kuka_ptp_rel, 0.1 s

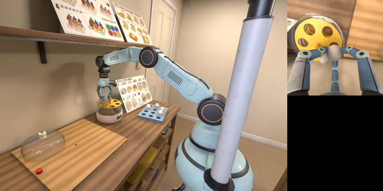R joints 1 50 52 0 74 -68, 663 -15 188, 0 0 -100, 40 92 0, 36, tips 0 -29 147, 22 12 146, -21 12 146. Torso joints 317. Base. Camera 21 619 540, 43 -83 -34, -87 -49 8

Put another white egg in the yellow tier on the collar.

PTP_REL {A1 0.03, A2 0.33, A3 -0.29, A4 0.01, A5 -0.01, A6 -0.03}
GRIP(21.5)
